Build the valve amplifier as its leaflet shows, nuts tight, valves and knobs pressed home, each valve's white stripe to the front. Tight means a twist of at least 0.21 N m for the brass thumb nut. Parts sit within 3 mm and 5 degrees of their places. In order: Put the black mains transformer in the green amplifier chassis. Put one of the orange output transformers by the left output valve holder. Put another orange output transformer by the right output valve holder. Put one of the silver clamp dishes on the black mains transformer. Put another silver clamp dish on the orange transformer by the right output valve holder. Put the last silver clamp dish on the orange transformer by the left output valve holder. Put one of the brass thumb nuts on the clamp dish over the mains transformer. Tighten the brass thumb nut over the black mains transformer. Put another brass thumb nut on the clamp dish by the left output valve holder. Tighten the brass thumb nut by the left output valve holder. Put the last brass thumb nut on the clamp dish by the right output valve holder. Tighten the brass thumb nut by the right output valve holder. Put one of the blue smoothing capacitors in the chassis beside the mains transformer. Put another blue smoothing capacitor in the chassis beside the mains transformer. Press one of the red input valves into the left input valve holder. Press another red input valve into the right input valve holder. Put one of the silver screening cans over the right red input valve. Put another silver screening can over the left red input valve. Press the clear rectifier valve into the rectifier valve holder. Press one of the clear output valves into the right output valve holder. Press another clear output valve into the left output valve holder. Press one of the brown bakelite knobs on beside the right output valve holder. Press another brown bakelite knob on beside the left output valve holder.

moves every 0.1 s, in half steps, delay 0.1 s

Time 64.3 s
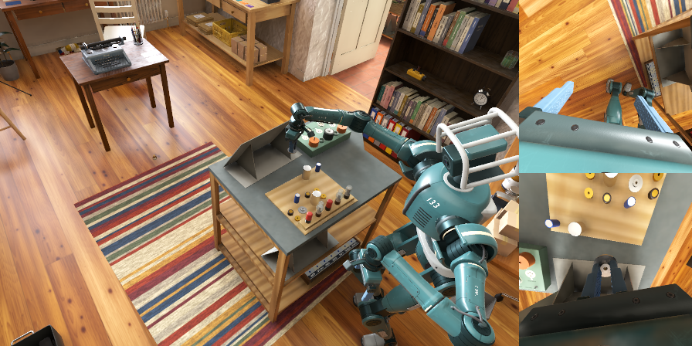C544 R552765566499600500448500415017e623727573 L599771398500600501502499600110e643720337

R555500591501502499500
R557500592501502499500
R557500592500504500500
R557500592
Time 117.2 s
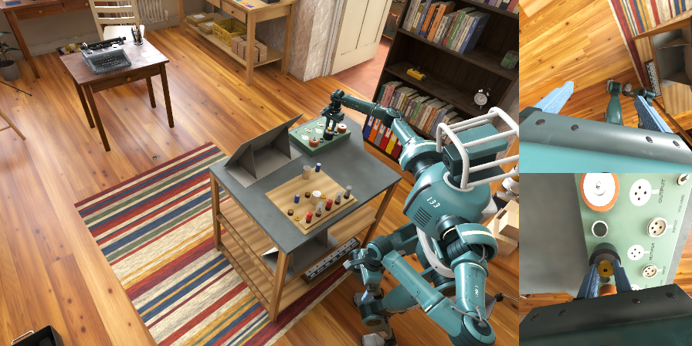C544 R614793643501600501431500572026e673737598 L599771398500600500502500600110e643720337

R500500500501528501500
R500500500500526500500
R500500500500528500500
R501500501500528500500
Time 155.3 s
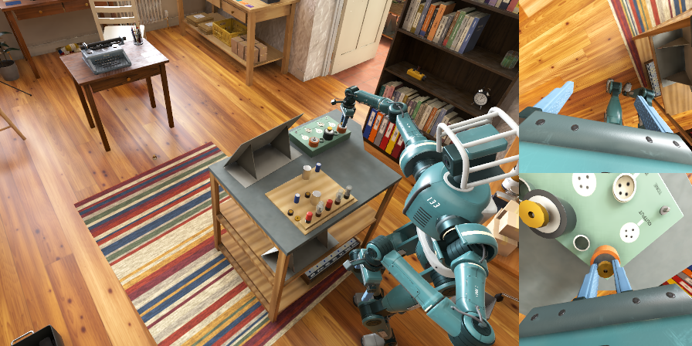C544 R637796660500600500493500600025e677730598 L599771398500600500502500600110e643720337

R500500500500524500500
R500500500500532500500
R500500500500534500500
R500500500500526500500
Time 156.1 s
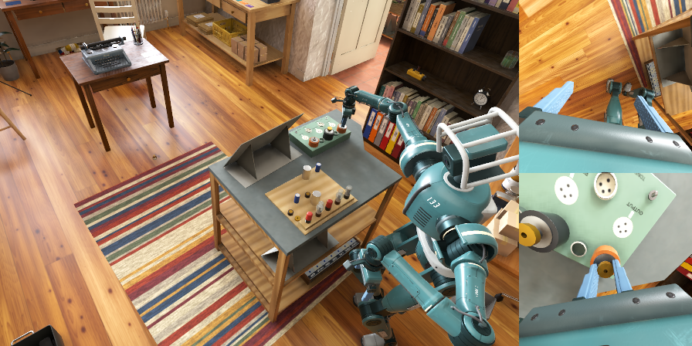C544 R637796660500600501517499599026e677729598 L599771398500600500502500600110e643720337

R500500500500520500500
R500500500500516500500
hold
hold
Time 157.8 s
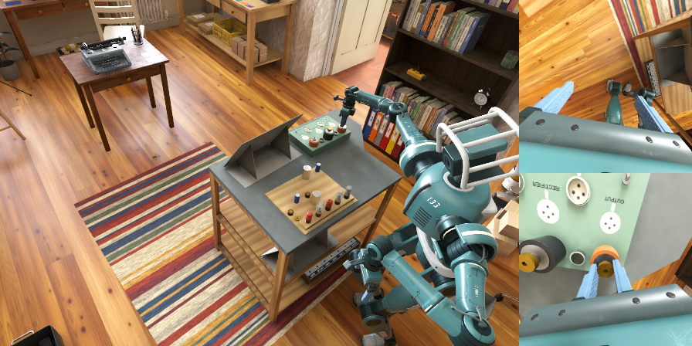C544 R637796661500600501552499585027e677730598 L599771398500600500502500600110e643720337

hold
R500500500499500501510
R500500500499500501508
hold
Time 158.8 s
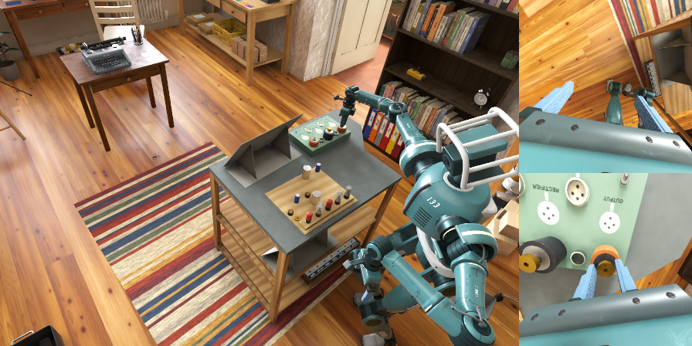C544 R637792661500600500551500586034e677726598 L599770398500600500502500600110e643720337

R499412499500468500500
R500414500500466500500
R501422499500470500500
R499442499500478500500
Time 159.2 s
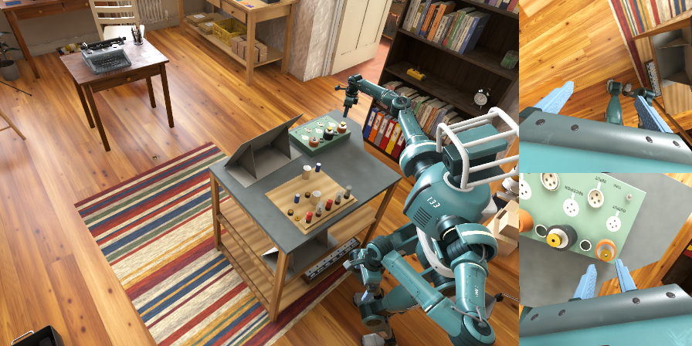C544 R636776661500600501533499594034e677720597 L599771398500600500502500600110e643720337

R500462500500484500500
R500482500
hold
hold
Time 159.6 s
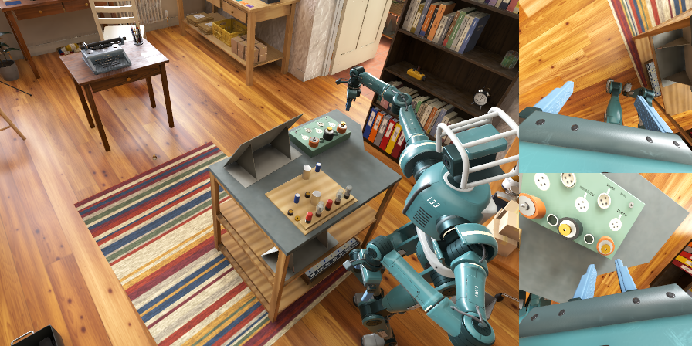C544 R636767660500600501521499598034e676716596 L599771398500600500502500600110e643720337

hold
R489504479500490500505
R481508458500478500500
R473510443500472500500
R465514425500462500500
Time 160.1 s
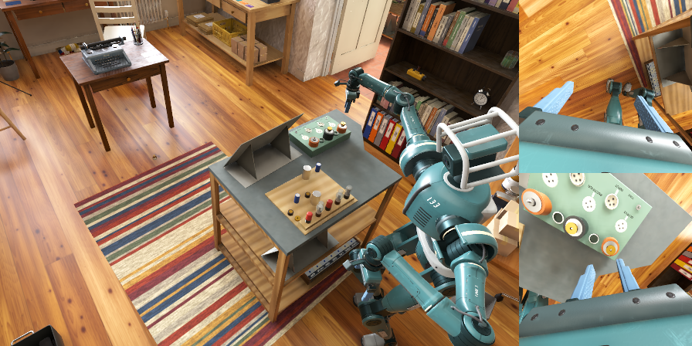C544 R634768656500600501513499599039e680715596 L599771398500600500502500600110e643720337

R459518409500454500500
R457520402499452501500
R457520402497452500500
R456518403499452499500
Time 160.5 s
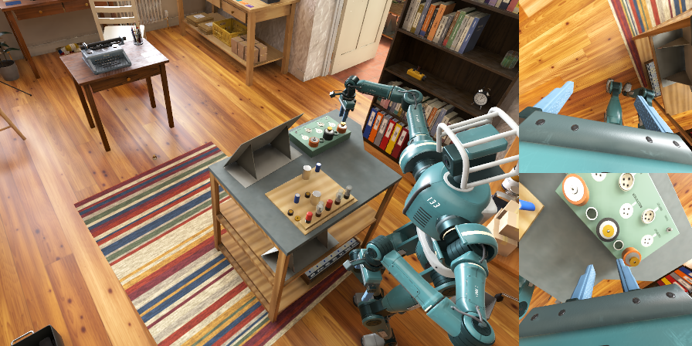C544 R625772638500600501482499598039e687710595 L599771398500600500502500600110e643720337

R456518403500452500500
R456520403499452501500
R454520405499452501500
R454520405499452501500
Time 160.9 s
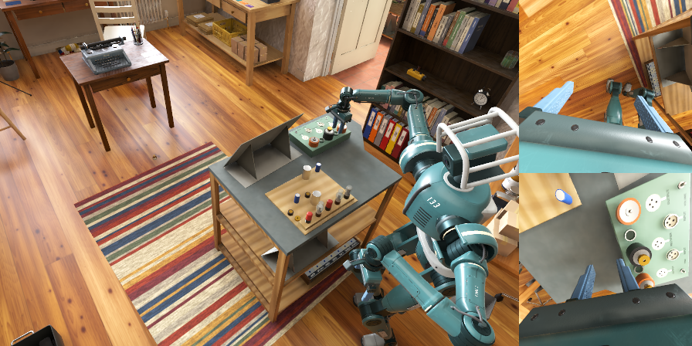C544 R614776614500600500444500583039e685712595 L599771398500600500502500600110e643720337

R457518407500454500500
R460518413500456500500
R463518418497458500500
R462520417497458500500e448650501
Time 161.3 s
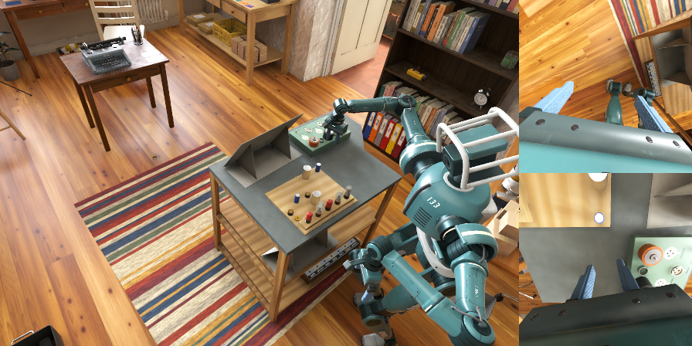C544 R605780597500600501421499562039e680721597 L599771398500600500502500600110e643720337

R459520411500456500500e431648484
R451516402501452501500e421596474
R454520402500452500500e426550474
R454520402500452500500e426524474
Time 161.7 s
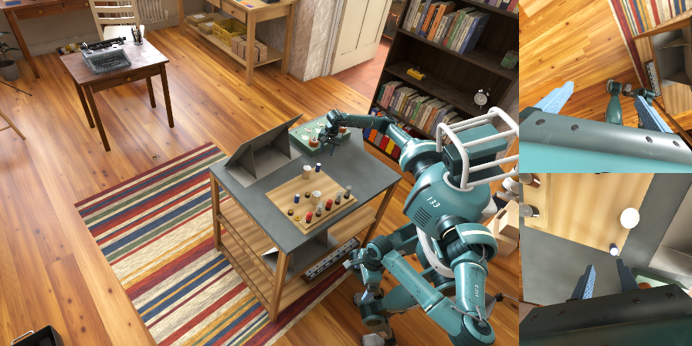C544 R594785575500600500404500528039e662750594 L599770398500600500502500600110e643720337

R456520403500452500500e426514471
R456518403499452501500e429510468
R456520403499452501500e429512462
R456520403499452501500e428510457
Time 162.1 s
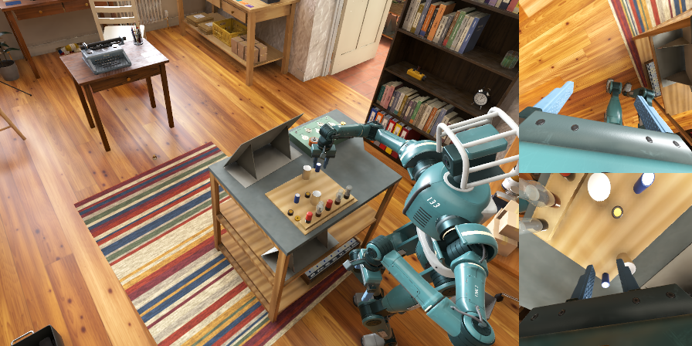C544 R585788556500600500400500496039e650752589 L599771398500600500502500600110e643720337

R454520405499454501500e430506453
R456518406499454501500
R457520404500452500500
R456520403500452500500
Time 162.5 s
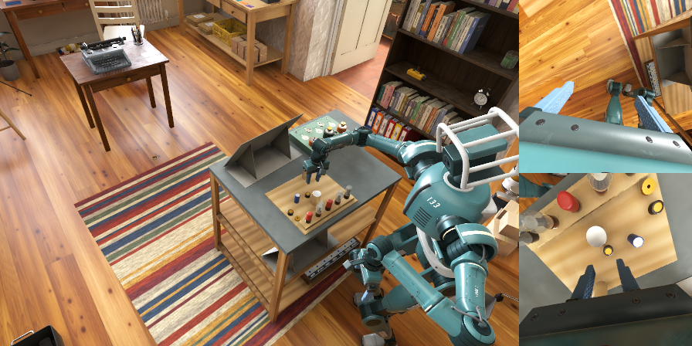C544 R575792536500600500408500461039e634755579 L599770398500600500502500600110e643720337

R456520403499452501500
R456520403499452501500
R456522406499454501500
R462538420499460501500
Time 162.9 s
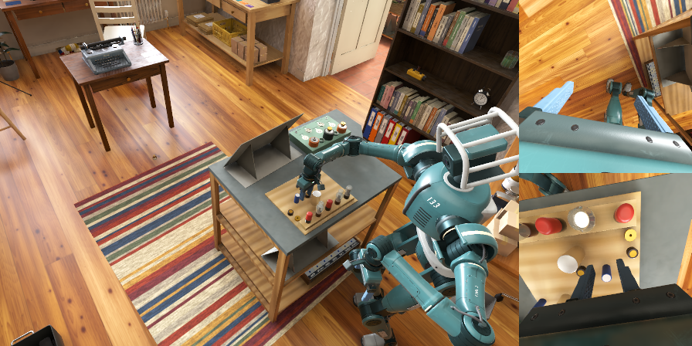C544 R563797512500600500432500427039e617757559 L599770398500600500502500600110e643720337

R471554439499470501500
R486556465500484500500
R495546487500494500500
R499526499
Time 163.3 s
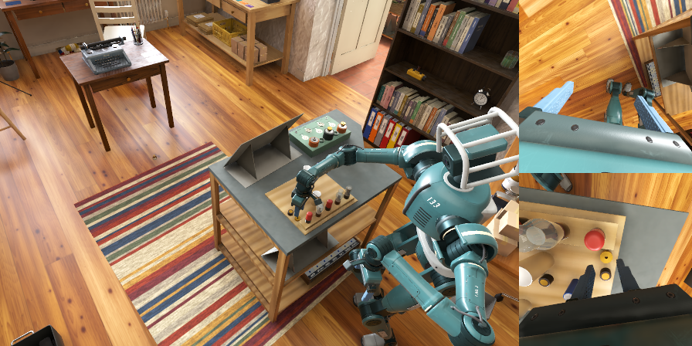C544 R558808501501600500447501415039e614760550 L599771398500600500502500600110e643720337

hold
hold
hold
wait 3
R501518499501500501500
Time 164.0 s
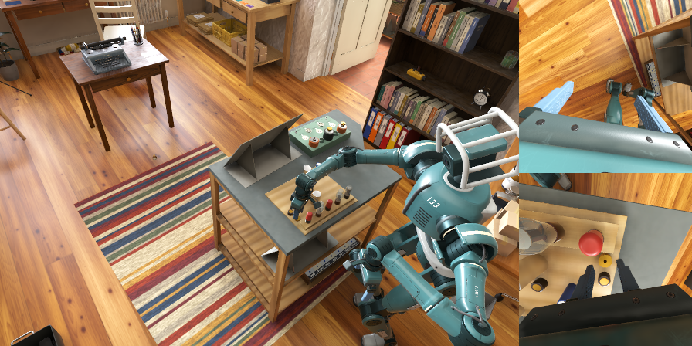C544 R558810501500600500447500415039e614760550 L599771398500600500502500600110e643720337

R503536500503500503500
R501538501
R500526500
R500514500
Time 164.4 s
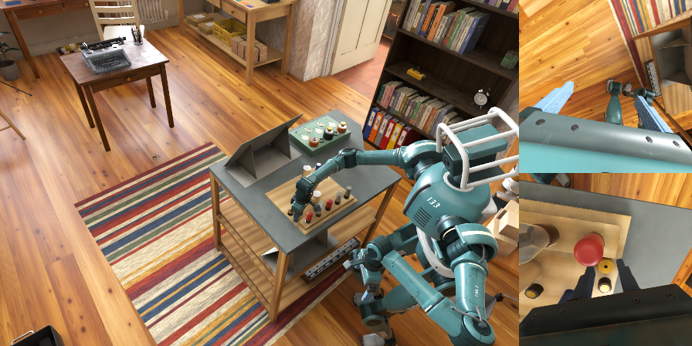C544 R558816501499600501447501415039e615763550 L599771398500600500502500600110e643720337

hold
hold
R500500500500500500481
hold
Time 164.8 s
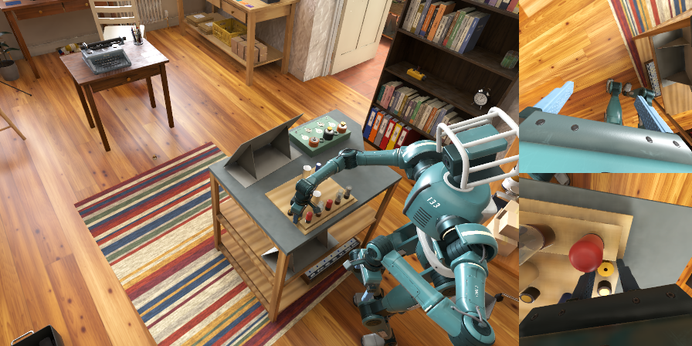C544 R558817501499600501447501415039e615763550 L599771398500600500502500600110e643720337

hold
hold
hold
hold
R500468500
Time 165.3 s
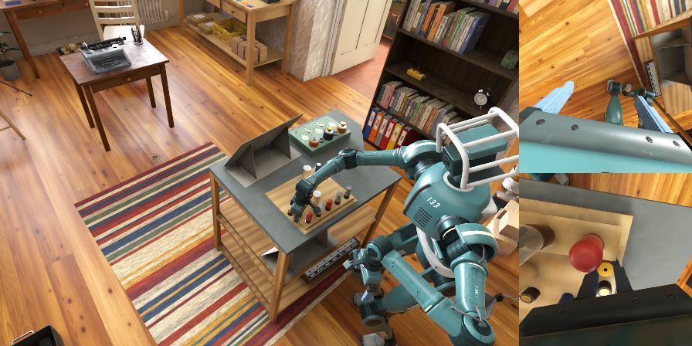C544 R558817501499600501447501415026e615763550 L599771398500600500502500600110e643720337

R503434503500502500500
R512414516500508500500
R526414531500516500500
R544436553500528500500
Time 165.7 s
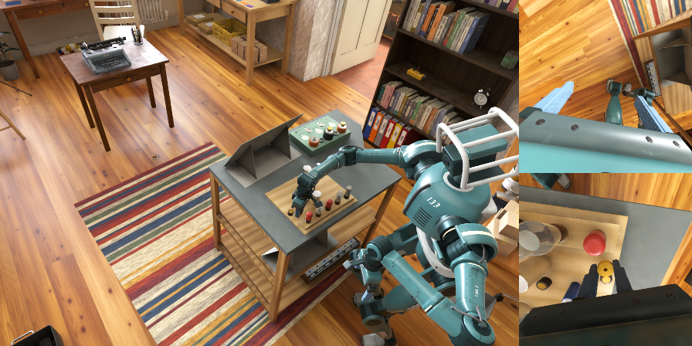C544 R560804503499600501443500418026e615758555 L599771398500600500502500600110e643720337

R560462571500538500500e544486580
R568480580499544499500e555482588
R569486584500546497500e564484585
R571488583500544497500
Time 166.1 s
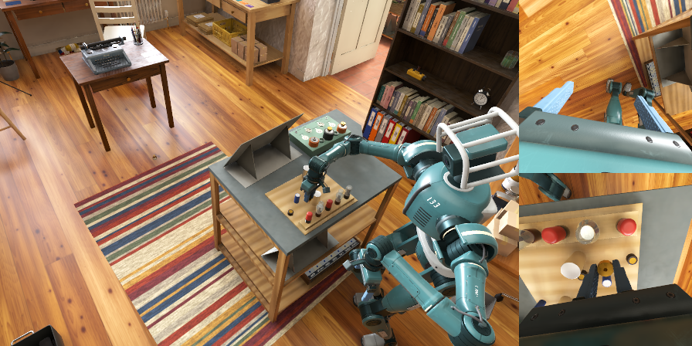C544 R571796516498600501425499434026e624755568 L599770398500600501502499600110e643720337

R571490583499544499500
R569490584499546499500
R565488586500546497500
R558488591501548499500
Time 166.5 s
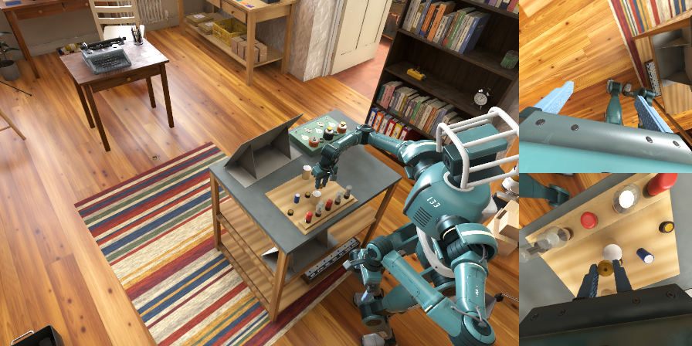C544 R586793534498600500407498462026e641752584 L599771398500600501502499600110e643720337

R551488595500548500500
R542486597500548500500
R530486600499550499500
R518486602499550499500
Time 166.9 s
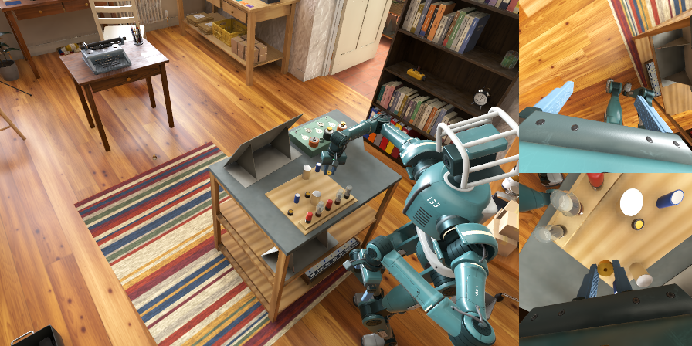C544 R599790556498600501400498502026e665740596 L599771398500600501502499600110e643720337

R508486604501548499500
R497486605501546499500
R487486607500546500500
R480486606500546500500
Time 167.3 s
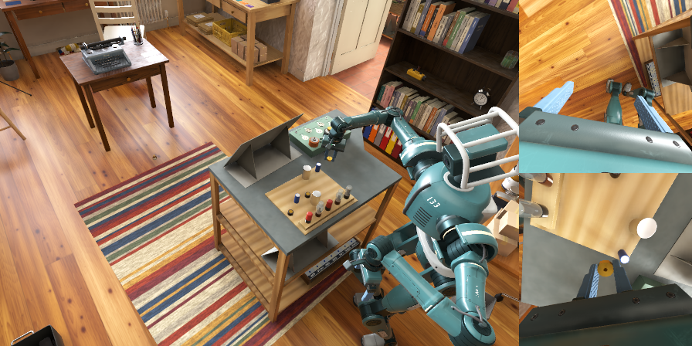C544 R601787576500600501406499534026e673735598 L599771398500600501502499600110e643720337

R477488603500544500500
R475488602500544500500
R474488603500544500500
R473486605501544501500
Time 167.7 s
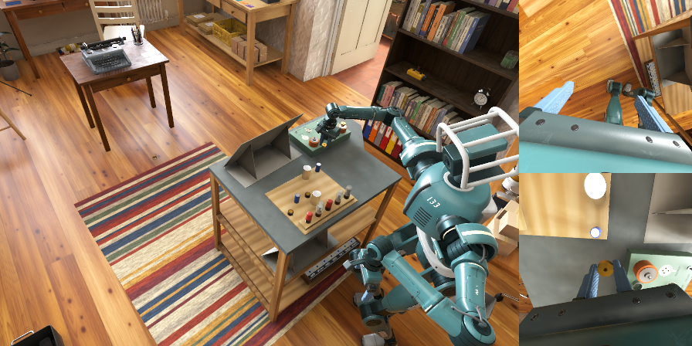C544 R596784602500600499426500567026e670736597 L599771398500600500502500600110e643720337

R474492600501544501500
R477514587500538500500
R481536569501530499500
R488544540503516500500
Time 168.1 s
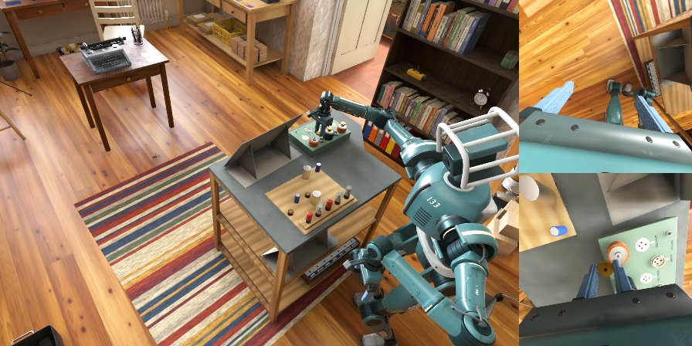C544 R592784621499600499447501585026e662740596 L599771398500600500502500600110e643720337

R496540513
R499524501
R499506499500500500500
hold
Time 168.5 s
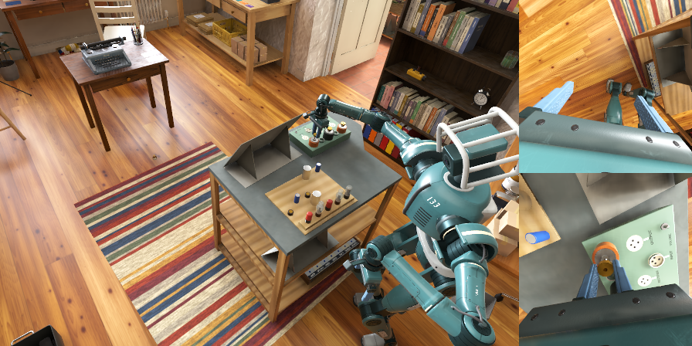C544 R591792626499600500453500588026e659742595 L599770398500600500502500600110e643720337

hold
hold
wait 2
R497506500
R496512499501500499500
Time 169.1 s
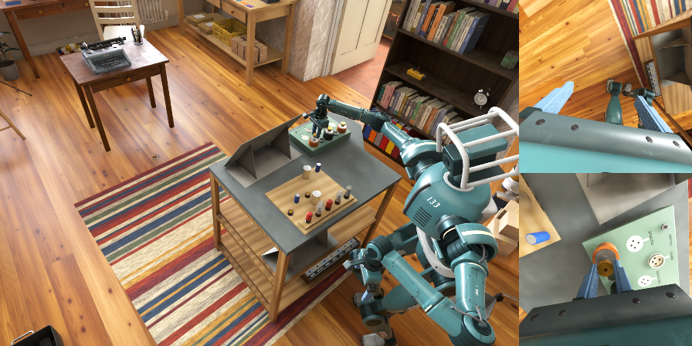C544 R591792626500600500453500588026e659742595 L599771398500600500502500600110e643720337

R496516499
R499514499
R500508500
R500502500
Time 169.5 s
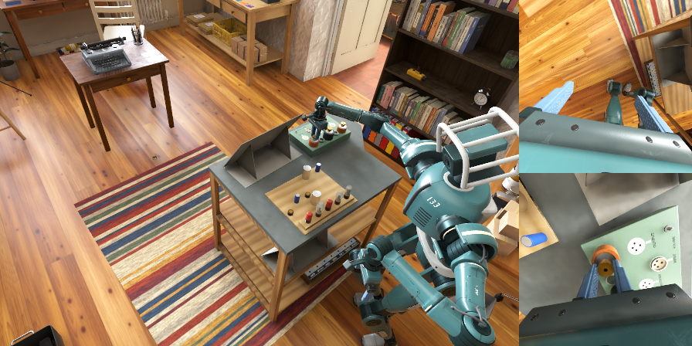C544 R590794626500600501453500588026e658743594 L599771398500600500502500600110e643720337

hold
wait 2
R500502500500530500492
R500502500500560500500
R500502500500572500500
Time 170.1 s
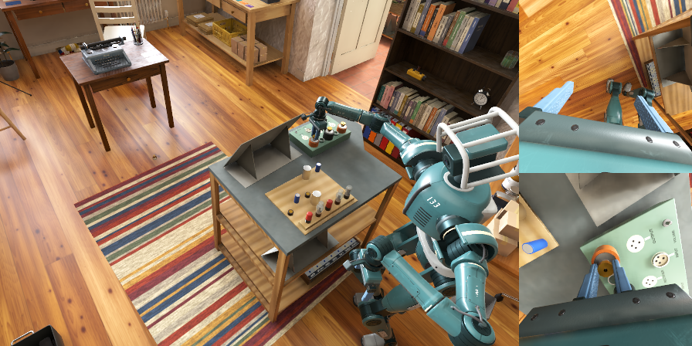C544 R590794626500600501467499595025e658743594 L599771398500600500502500600110e643720337

R500502500500562500510
R501502499500506500508
R500502500500448500500
R501498501500422500500
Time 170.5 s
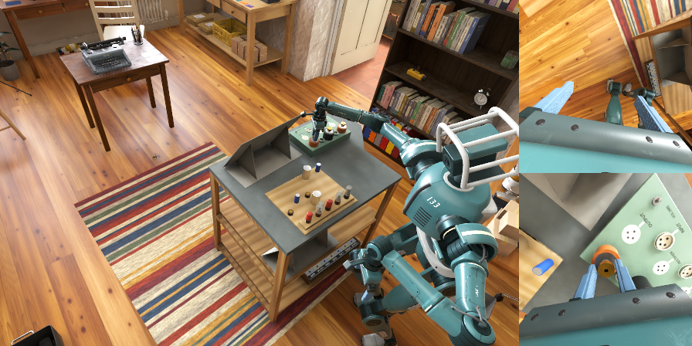C544 R590795626500600501481499598033e658744594 L599771398500600500502500600110e643720337

R500498500500416500500
R500500500500416500500
R500500500500428500485
R500500500500486500500e501494501
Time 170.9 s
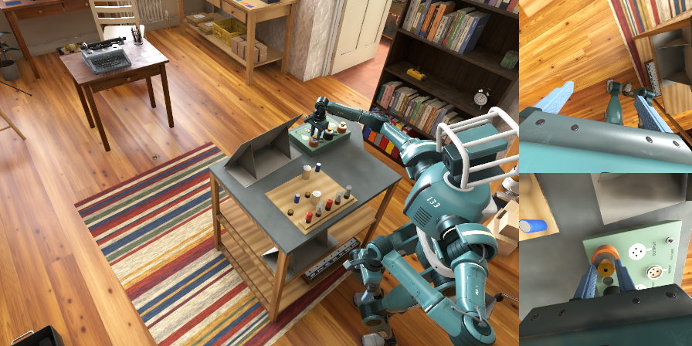C544 R590795626500600501429500570026e658743594 L599771398500600500502500600110e643720337

R500500500500550500500
R500500500500578500500
R500500500500584500500
R500500500500584500504
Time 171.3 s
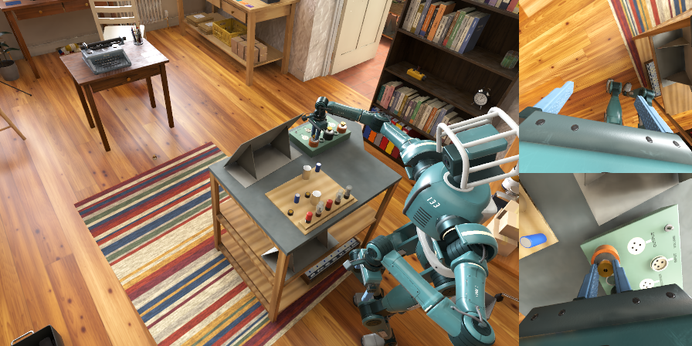C544 R590795626500600501461500592025e658743594 L599771398500600500502500600110e643720337

R500500500500572500510
R500500500500514500508
R499500499500452500500
R499500499500422500500
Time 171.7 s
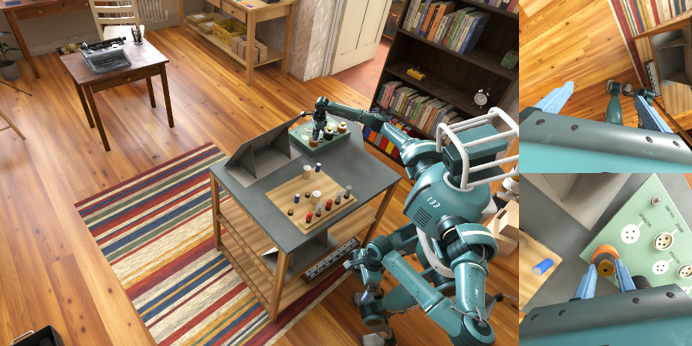C544 R590795626500600501481499598033e658743594 L599770398500600500502500600110e643720337

R500500500500416500500
R501500501500416500500
R500500500500428500485
R500500500500486500500
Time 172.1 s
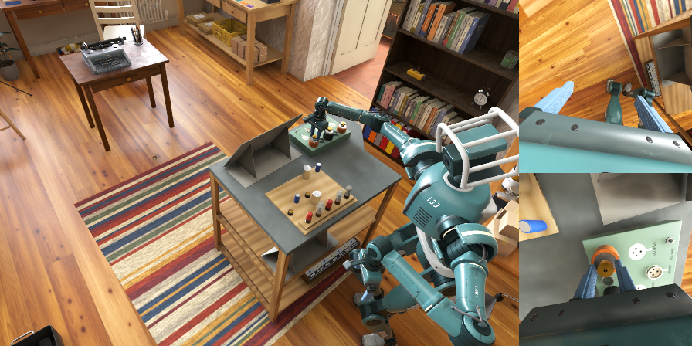C544 R590795626500600500433500574029e658743594 L599771398500600500502500600110e643720337

R500500500500548500500
R500500500500578500500
R500500500500584500500
R500500500500584500500
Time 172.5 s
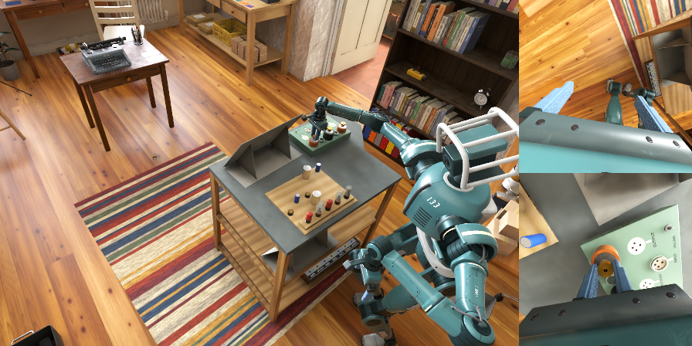C544 R590795626500600501469500595026e658743594 L599771398500600500502500600110e643720337

R500500500500572500510
R500500500500514500507
R500500500500452500500
R500500500500422500500
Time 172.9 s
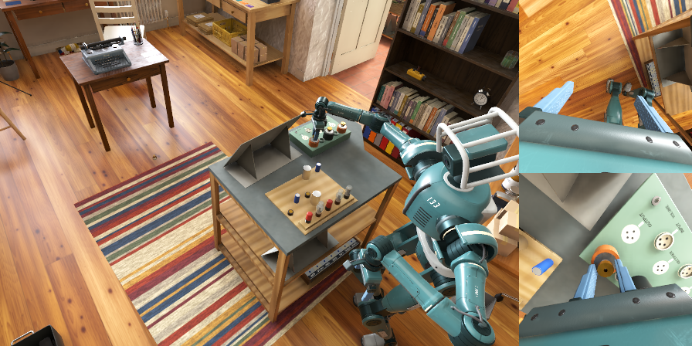C544 R590795626500600501488499599033e658743594 L599771398500600500502500600110e643720337

R500500500500416500500
R500500500500416500500
R500500500500428500485
R500500500500486500500
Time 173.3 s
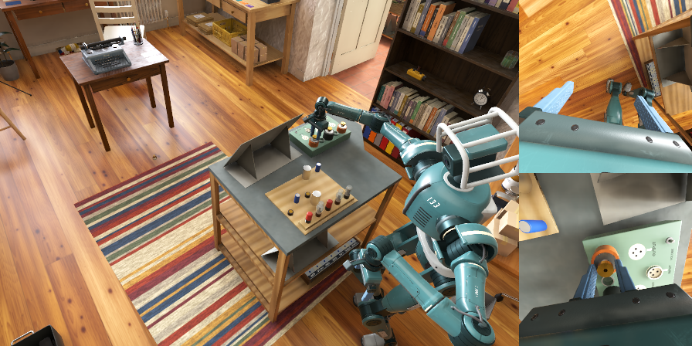C544 R590795626500600500433500574029e658743594 L599771398500600500502500600110e643720337

R500500500500548500500
R500500500500578500500
R500500500500584500500
R500500500500584500500
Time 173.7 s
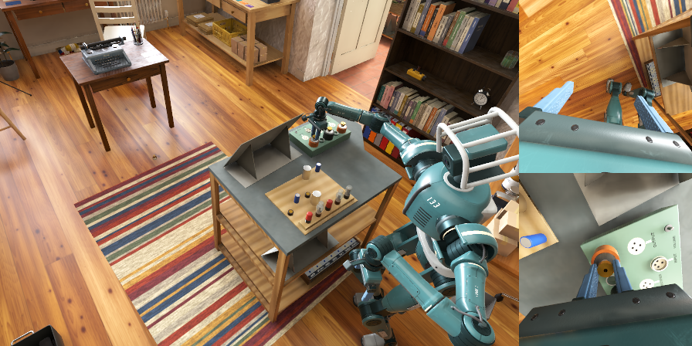C544 R590795626500600501469500595027e658743594 L599771398500600500502500600110e643720337

R500500500500572500510
R500500500500514500507
R500500500500452500500
R500500500500422500500
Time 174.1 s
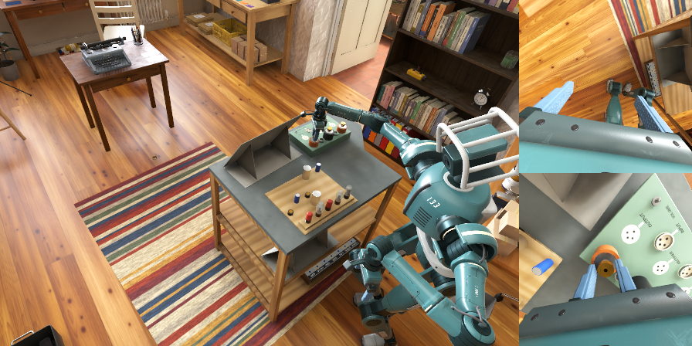C544 R590795626500600501481500598034e658743594 L599771398500600500502500600110e643720337

R500500500500416500500
R500500500500416500500
R500500500500428500484
R500500500500486500500
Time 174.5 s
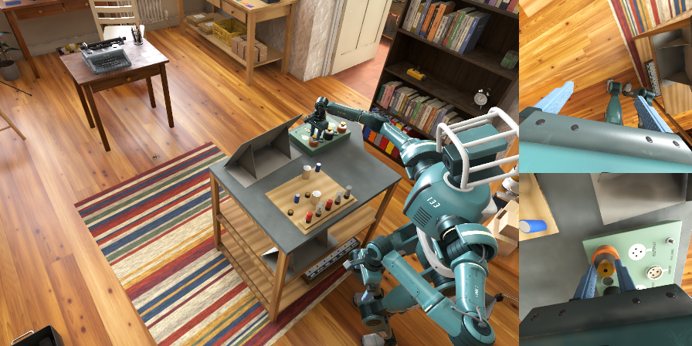C544 R590795626501600500433500574030e658743594 L599771398500600500502500600110e643720337

R500500500500550500500
R500500500500578500500
R500500500500584500500
R500500500500584500500
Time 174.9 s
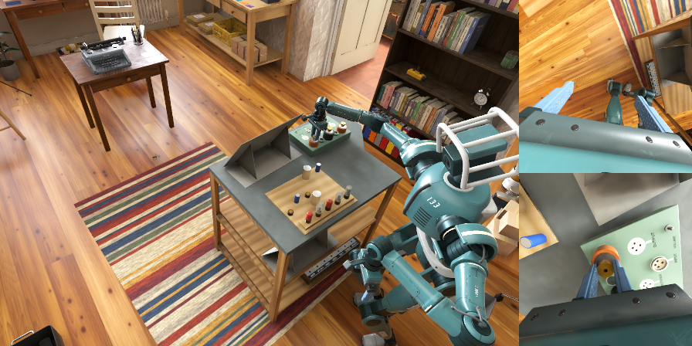C544 R590795626500600500469500595027e658743594 L599771398500600500502500600110e643720337

R500500500500572500510e501494501
R500500500500514500507
R500500500500452500500
R500502500500422500500
